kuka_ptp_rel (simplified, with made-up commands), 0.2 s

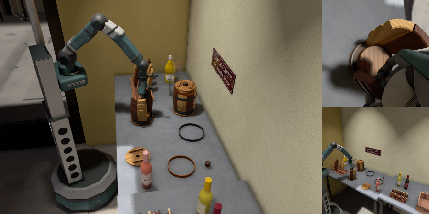R joints 40 39 103 39 119, 471 -312 166, 54 24 -81, -75 -29 -59, 15, tips 16 24 109, 19 63 106, 6 45 63. Torso joints 781. Base. Camera -247 -1673 1169, 42 70 -58, 86 -51 1

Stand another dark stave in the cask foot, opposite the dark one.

GRIP(27.1)
SET_thumb({thumb_x 0.8, thumb_y -4.2, thumb_z -0.8})
SET_index({index_x -1.0, index_y 8.9, index_z 0.9})
SET_middle({middle_x 0.0, middle_y -1.9, middle_z 7.0})
